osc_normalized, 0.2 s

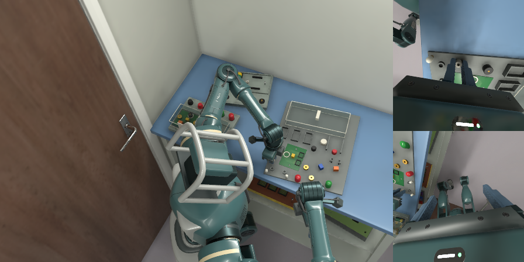R 334 -113 1103, 0 0 -100, 0 -100 0, 110. L 313 246 873, 0 0 -100, 62 78 0, 15. Base. Camera 93 -585 2477, -4 55 -84, 98 -15 -15

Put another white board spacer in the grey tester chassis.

[0.000, 0.000, 0.000, 0.000, 0.000, 0.000, -1.00, 0.000, 0.000, 0.000, 0.000, 0.000, 0.000, 1.00, 0.000, 0.000, 0.000]
